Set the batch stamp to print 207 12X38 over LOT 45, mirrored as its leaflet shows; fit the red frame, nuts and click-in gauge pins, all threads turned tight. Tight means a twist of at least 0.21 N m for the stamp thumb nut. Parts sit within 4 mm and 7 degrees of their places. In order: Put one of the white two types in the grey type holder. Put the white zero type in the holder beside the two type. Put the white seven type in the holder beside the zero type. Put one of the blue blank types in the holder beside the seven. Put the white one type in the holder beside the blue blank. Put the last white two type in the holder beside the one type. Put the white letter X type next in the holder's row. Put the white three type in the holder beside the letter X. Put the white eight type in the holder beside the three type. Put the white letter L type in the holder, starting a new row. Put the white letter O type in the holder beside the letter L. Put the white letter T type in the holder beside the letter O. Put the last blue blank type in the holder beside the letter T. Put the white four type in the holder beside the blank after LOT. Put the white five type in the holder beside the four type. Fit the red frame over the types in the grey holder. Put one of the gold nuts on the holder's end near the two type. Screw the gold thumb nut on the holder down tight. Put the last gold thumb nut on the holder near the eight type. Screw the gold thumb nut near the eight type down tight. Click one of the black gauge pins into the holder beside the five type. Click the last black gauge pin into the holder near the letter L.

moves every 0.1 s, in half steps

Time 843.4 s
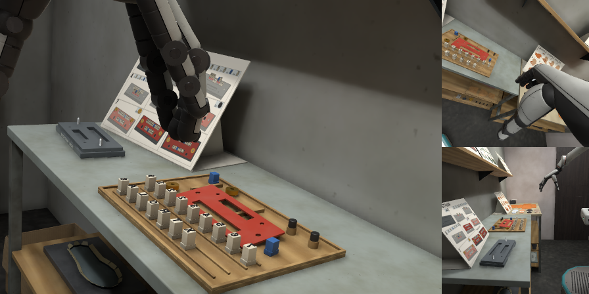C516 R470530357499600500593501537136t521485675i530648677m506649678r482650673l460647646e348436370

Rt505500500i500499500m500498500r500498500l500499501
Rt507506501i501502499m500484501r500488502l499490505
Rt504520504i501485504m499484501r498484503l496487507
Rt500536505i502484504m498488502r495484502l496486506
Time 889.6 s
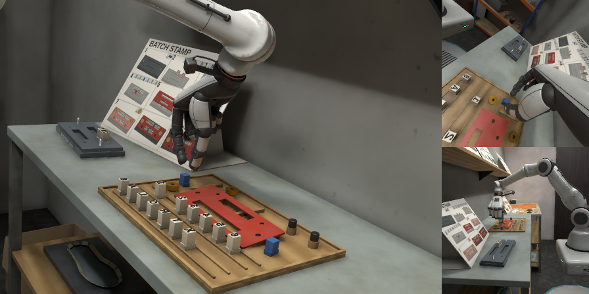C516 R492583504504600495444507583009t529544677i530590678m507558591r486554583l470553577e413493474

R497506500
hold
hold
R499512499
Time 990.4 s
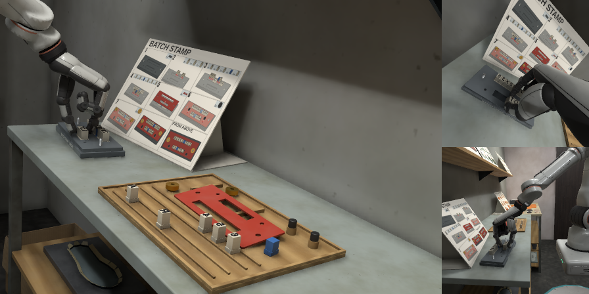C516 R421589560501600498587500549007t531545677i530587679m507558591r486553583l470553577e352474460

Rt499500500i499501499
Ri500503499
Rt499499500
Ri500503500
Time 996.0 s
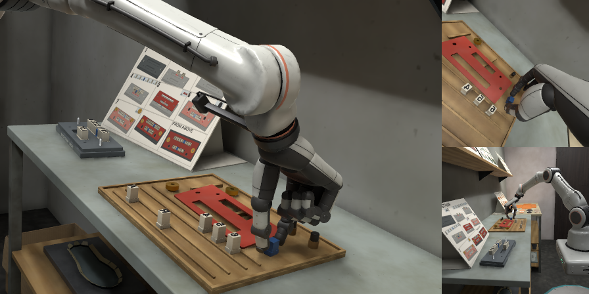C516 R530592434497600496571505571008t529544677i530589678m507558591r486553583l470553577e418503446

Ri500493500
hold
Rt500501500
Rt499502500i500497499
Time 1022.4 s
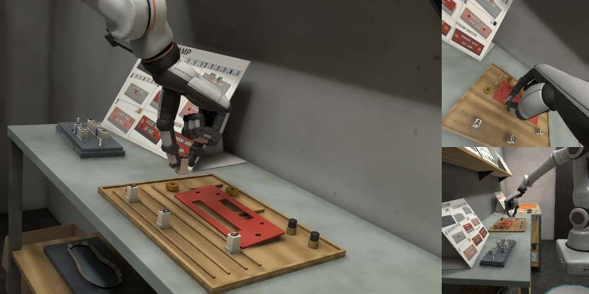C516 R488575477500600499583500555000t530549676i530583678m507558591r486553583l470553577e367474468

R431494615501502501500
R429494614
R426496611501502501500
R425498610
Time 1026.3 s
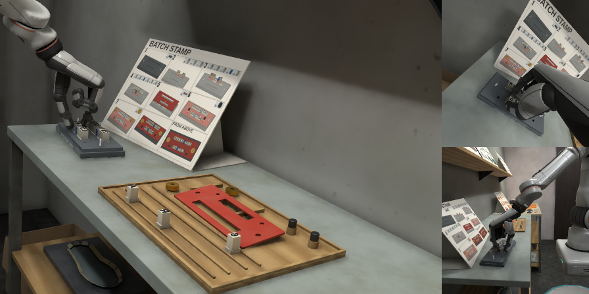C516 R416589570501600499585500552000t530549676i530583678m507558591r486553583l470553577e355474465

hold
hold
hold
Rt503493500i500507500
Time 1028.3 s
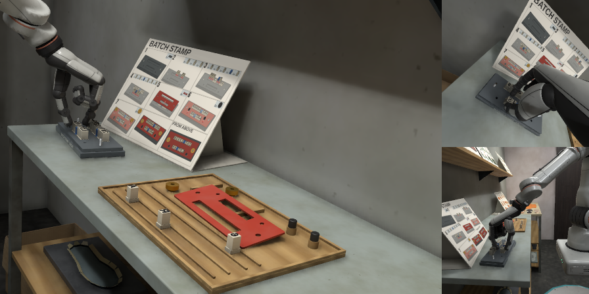C516 R416587569501600499585500552008t531545677i530590678m507558591r486553583l470553577e355474463

R535450464497500503500t499500500i500501500
R563462433497500506500t499499500i499499500
R582476412497500506500t499499500
R590484403497500506500
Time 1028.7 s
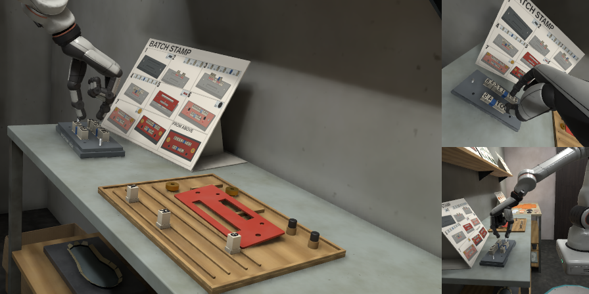C516 R430578554497600498585504552009t530544677i530590678m507558591r486553583l470553577e349475457

R593490403495500506500t499500500
R594490404494498503500
R593492403494498503500
R593492400494500503500
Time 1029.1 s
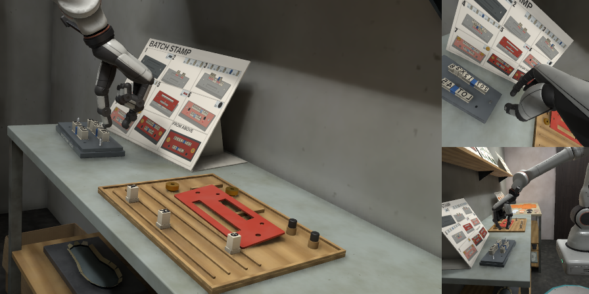C516 R450576534492600496584509553009t529544677i530590678m507558591r486553583l470553577e346475462

R590494403493500505500
R593496403493500505500
R594498402493500505500
R594498402493500505500
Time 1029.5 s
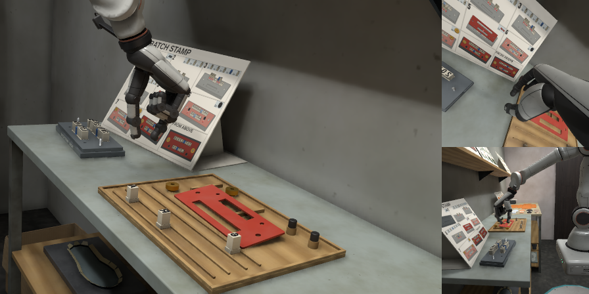C516 R467575515487599494584514553009t529544677i530590678m507558591r486553583l470553577e356474469

R593498403494500503500
R590500403494500503500
R591502402493500505500
R590502403493500505500
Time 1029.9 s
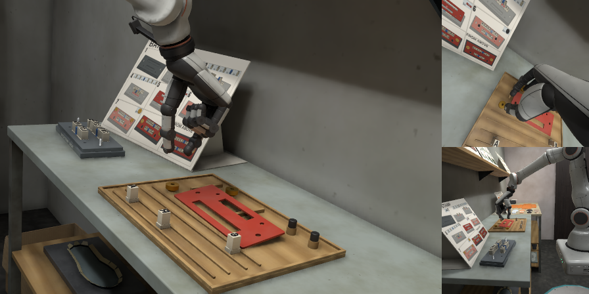C516 R489575491483598491583520553009t529544677i530590678m507558591r486553583l470553577e374475470

R591502405493500505500
R590502406493500505500
R586508408494498503500
R575514420494500503500
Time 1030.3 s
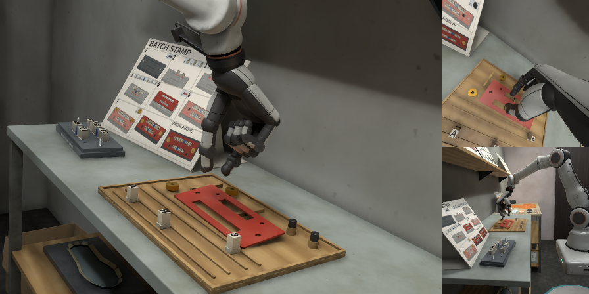C516 R509577471478597488581525553009t529544677i530590678m507558591r486553583l470553577e395482466

R550528448496500502500
R520536478
R504526493
R499506501
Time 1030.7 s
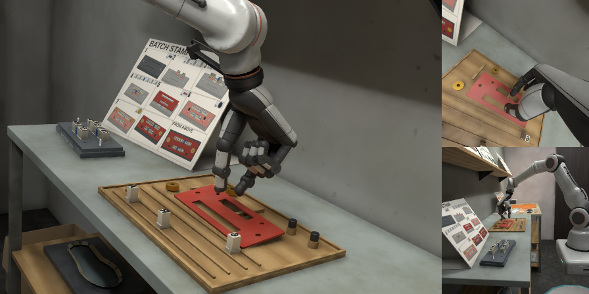C516 R514583465477596487581526553009t529544677i530590678m507558591r486553583l470553577e404487464

hold
hold
hold
hold
R496498502
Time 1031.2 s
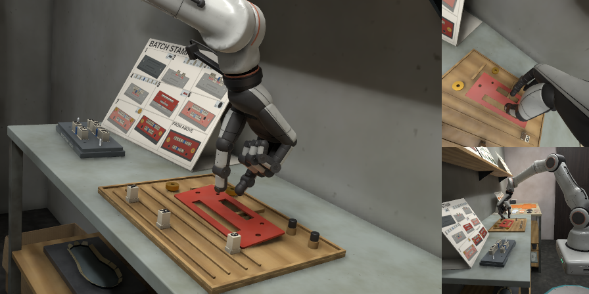C516 R514582466478597486581526553009t529544677i530590678m507558591r486553583l470553577e404487464

R494498503
hold
hold
hold
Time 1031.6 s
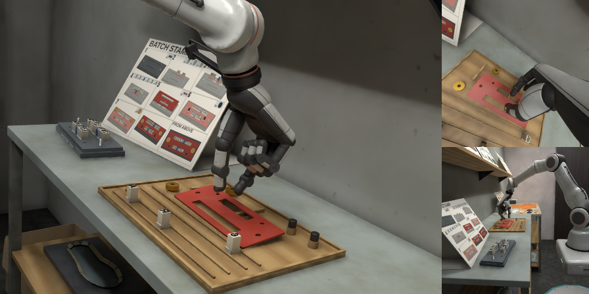C516 R513582466478597486581526553009t529544677i530590678m507558591r486553583l470553577e403487464

R497516497
R496534499
R496538499
R497528500499498499500
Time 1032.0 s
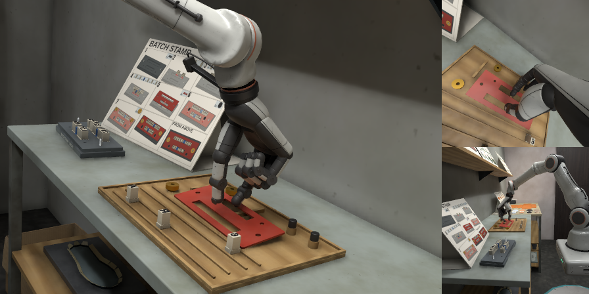C516 R513589466478597486581526553009t529544677i530590678m507558591r486553583l470553577e404488464

R504516504
R509504508
R510498509
R512496511
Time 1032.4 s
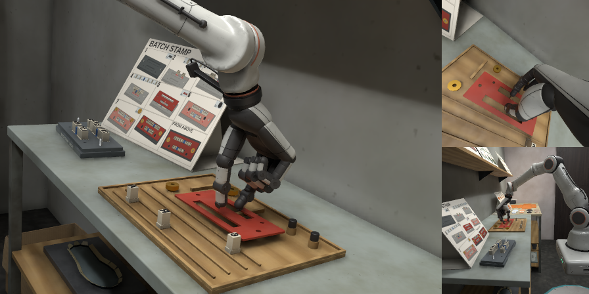C516 R515590468478597486581526553008t529544677i530588678m507558591r486553583l470553577e406489464

R512498511i500502500
R510498509i499504501
R506496505i499506501
R501490501i500507502
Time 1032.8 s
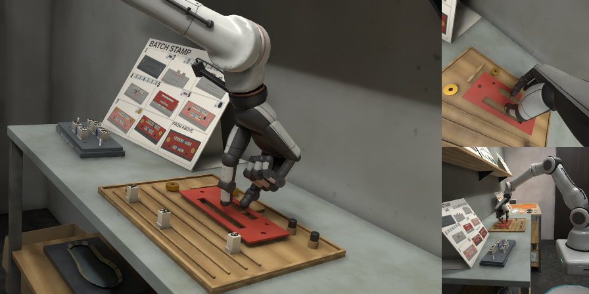C516 R517590469478597485581526553008t529544677i529590678m507558591r486553583l470553577e408490465

R497480500
R497472500i502503501
R497466500i501497499
R497466500i500495499
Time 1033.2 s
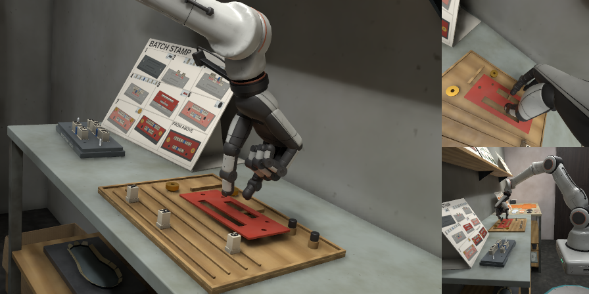C516 R517584469479597486581526553010t529544677i531593679m507558591r486553583l470553577e407489465

R497478500
hold
hold
R488482513
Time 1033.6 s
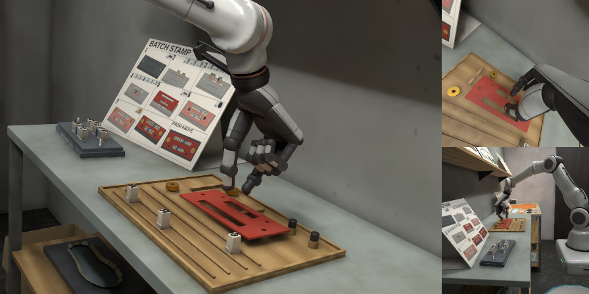C516 R517582469478597486581526553009t529544677i530590678m507558591r486553583l470553577e406489465

R472468531500502500500
R447468562
R424482587
R409488604500502500500
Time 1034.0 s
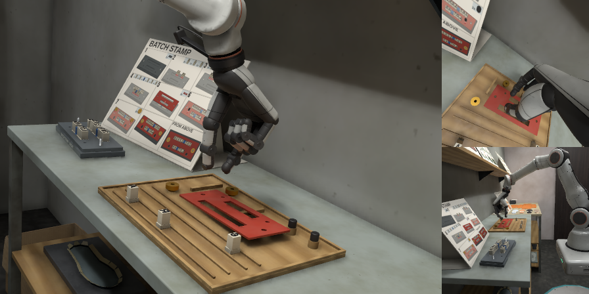C516 R505577484479597486581526552009t529544677i530590678m507558591r486553583l470553577e396483469

R408490605
R409490604
R409490604501502501500
R406490607
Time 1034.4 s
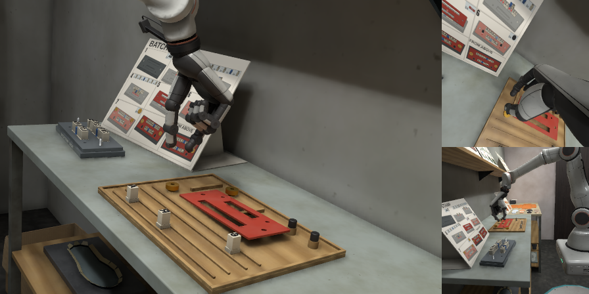C516 R485575507479597486583525550009t529544677i530590678m507558591r486553583l470553577e378476473

R410492602
R412494604502502504500
R409496607
R409496607
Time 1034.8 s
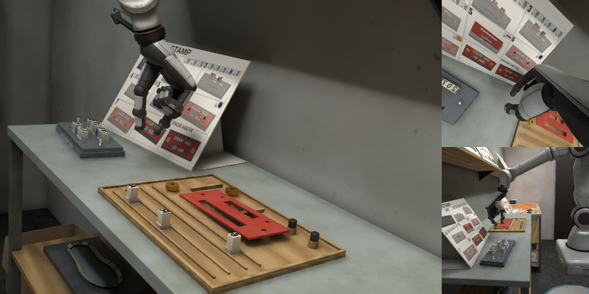C516 R468575527478597486583526549009t529544677i530590678m507558591r486553583l470553577e367474474

R410498602501502501500
R409498604
R411500605503502503500
R411500605
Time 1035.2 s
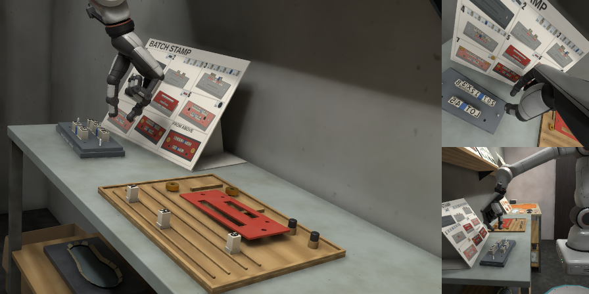C516 R446574553478597486584525548009t529544677i530590678m507558591r486553583l470553577e362474473

R410502602
R412504601503502503500
R424510590
R449526559
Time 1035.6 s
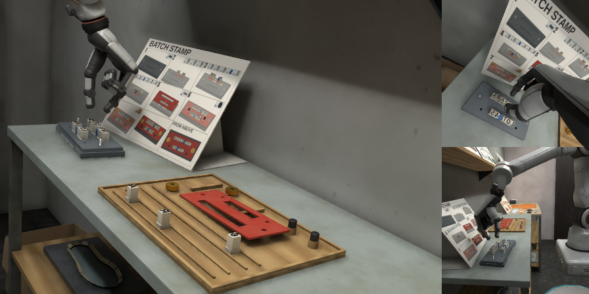C516 R428576574478597487584525547009t529544677i530590678m507558591r486553583l470553577e363474478

R476538527
R495526506
hold
R503498497
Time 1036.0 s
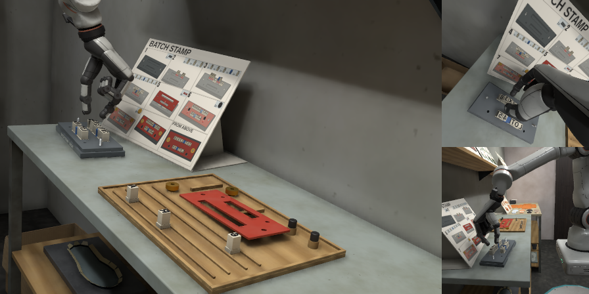C516 R426581576478597487584526548009t529544677i530590678m507558591r486553583l470553577e364475481

hold
hold
hold
R503500497
hold
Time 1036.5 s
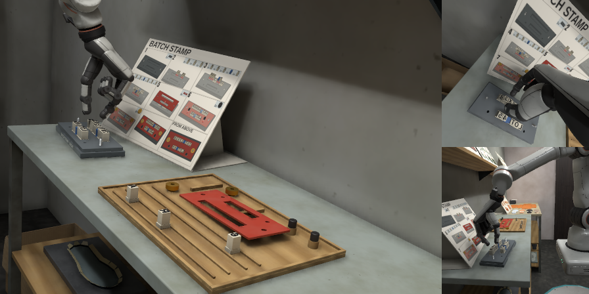C516 R427581576477597488584526548009t529544677i530590678m507558591r486553583l470553577e364475481

R501500496
hold
hold
hold
R501506499
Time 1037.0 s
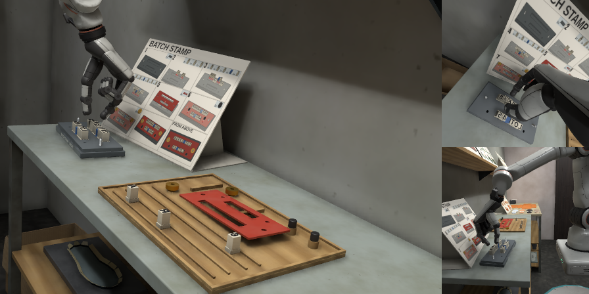C516 R427581575477597488584526548009t529544677i530590678m507558591r486553583l470553577e364475481

R499516499
R499524499499500499500
R499522499
R498514496500500500500
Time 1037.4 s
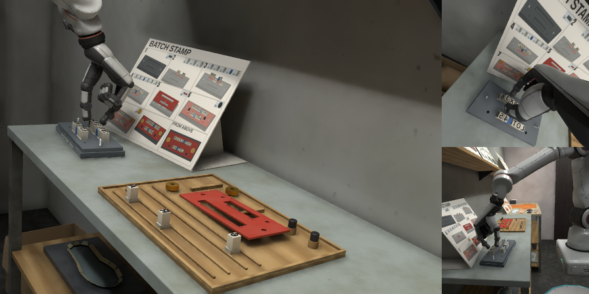C516 R427585576478597487584526547009t529544677i530590678m507558591r486553583l470553577e365475482

R494504495
R494500495
R494498495
R494498495
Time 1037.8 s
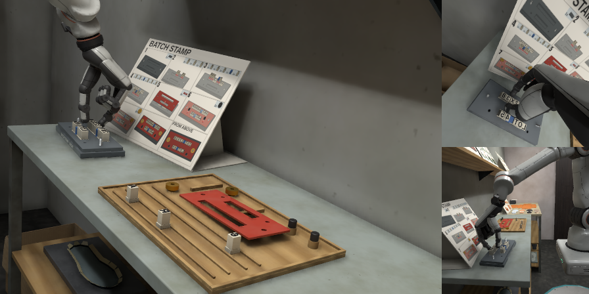C516 R426587575478597487584526547009t529544677i530590678m507558591r486553583l470553577e365475482

hold
R497500497
hold
R503496500
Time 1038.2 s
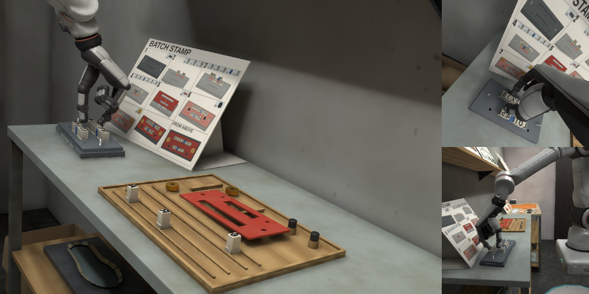C516 R425587575478597487584526547009t529544677i530590678m507558591r486553583l470553577e364475481

R509494502
hold
hold
hold
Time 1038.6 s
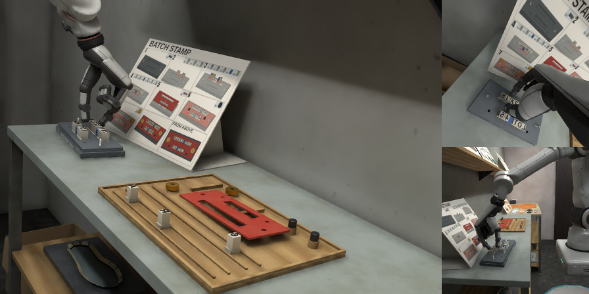C516 R426586575477597487584526547009t529544677i530590678m507558591r486553583l470553577e365475482

R501470496
R507448490
R532448459503498497500
R560466425501498496500
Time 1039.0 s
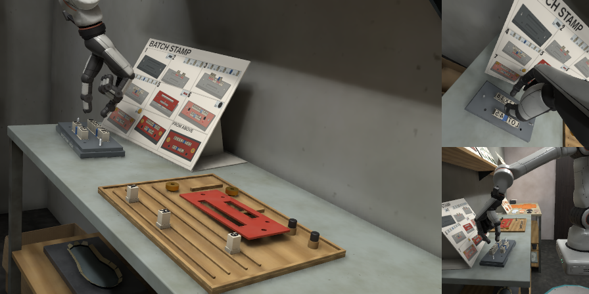C516 R427579574478597487584525548009t529544677i530590678m507558591r486553583l470553577e363474477

R578482401501500493500
R582492397501500493500
R582496394501498493500
R584496392501498493500
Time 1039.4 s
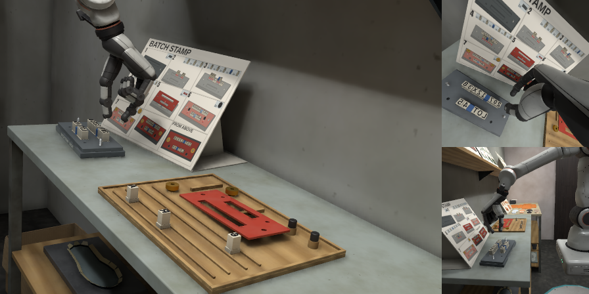C516 R444576553482598489585521549009t529544677i530590678m507558591r486553583l470553577e359474471

R585498391500498492500
R585500394501498490500
R584500392501500490500
R585502391500500492500
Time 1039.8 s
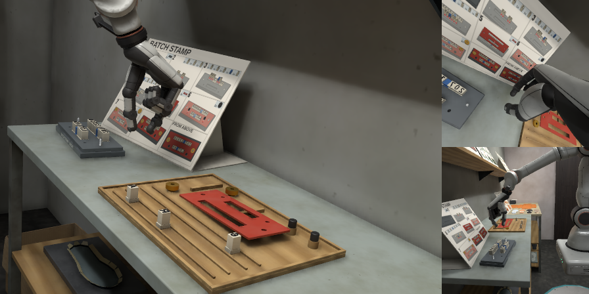C516 R465576527488599491585515551009t529544677i530590678m507558591r486553583l470553577e359474470

R585502394500498492500
R585504394500498492500
R584504392499500489500
R582506394501500490500
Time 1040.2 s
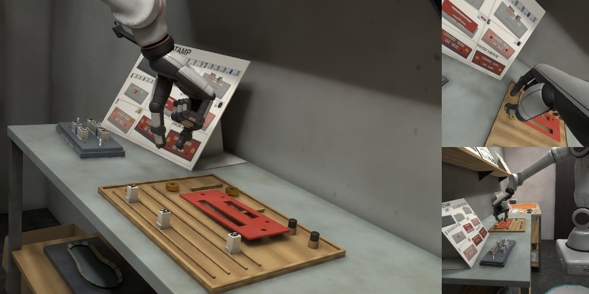C516 R484577505493600493585510552009t529544677i530590678m507558591r486553583l470553577e367474471

R582508394501498490500
R586508392500498492500
R582508397500500492500
R584508395501500490500
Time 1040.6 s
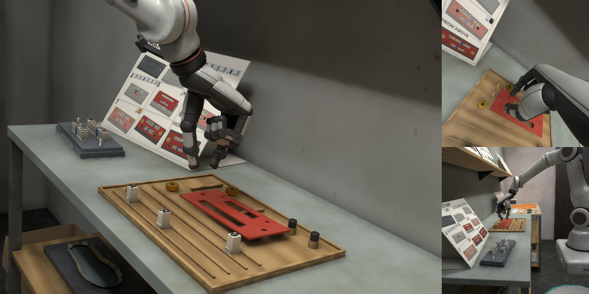C516 R502578482498600494584505553009t529544677i530590678m507558591r486553583l470553577e381477468

R578512398501500490500
R570520410501500493500
R547534442500500494500
R519540476
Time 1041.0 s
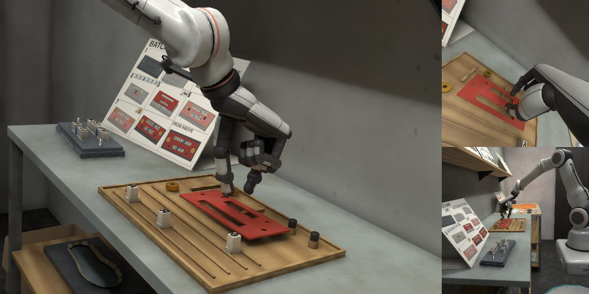C516 R517583463502600496584500554009t529544677i530590678m507558591r486553583l470553577e395483462

R504526496498500496500
hold
hold
hold
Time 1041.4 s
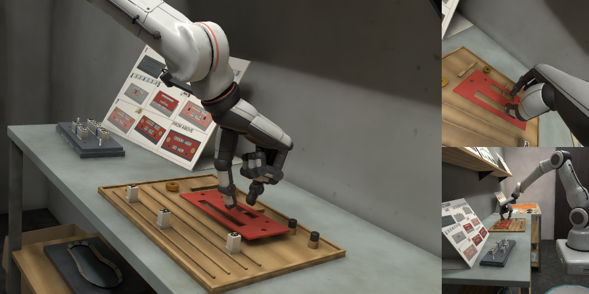C516 R518587463504600495584499554009t529544677i530590678m507558591r486553583l470553577e396483461

hold
hold
R496498504
hold
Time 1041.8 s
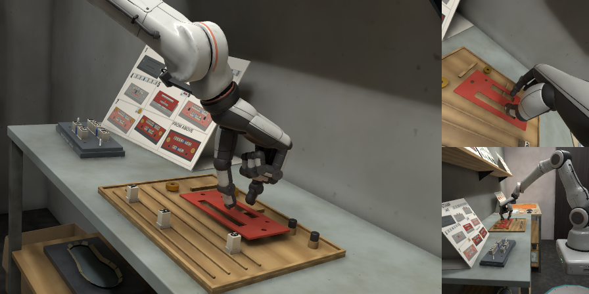C516 R518587463504600495584499554009t529544677i530590678m507558591r486553583l470553577e396483462

hold
hold
R496498507498500509500
R495498514494500519500
